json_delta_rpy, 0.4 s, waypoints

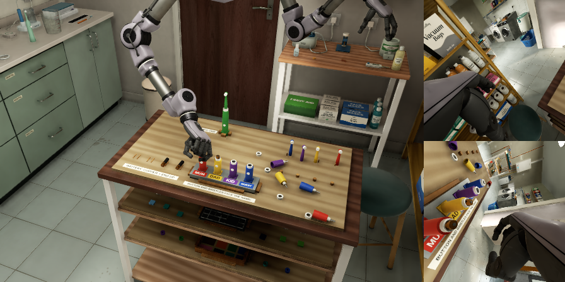R 259 -499 146, 14 -59 -80, 99 16 6, 12, tips 15 27 108, 23 65 110, 5 43 74, -11 40 66, -27 37 59. L 520 279 461, 0 0 -100, -100 0 0, 96, tips 15 12 123, 26 -105 124, 5 -106 125, -16 -106 122, -40 -102 103. Base. Camera 975 -1224 953, -54 61 -58, 75 66 0

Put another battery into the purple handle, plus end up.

{"right": {"position": {"x": -13.6, "y": -18.6, "z": -23.5}, "rotation": {"roll": 14.5, "pitch": 7.9, "yaw": 4.2}, "thumb": {"thumb_x": 0.0, "thumb_y": -0.4, "thumb_z": 0.1}, "index": {"index_x": -0.3, "index_y": 0.0, "index_z": 0.0}, "middle": {"middle_x": 0.0, "middle_y": 0.0, "middle_z": -0.6}, "ring": {"ring_x": -0.2, "ring_y": 0.2, "ring_z": -0.1}, "little": {"little_x": -0.2, "little_y": 0.0, "little_z": -0.1}}, "left": {"position": {"x": -0.1, "y": -0.1, "z": -0.1}}}
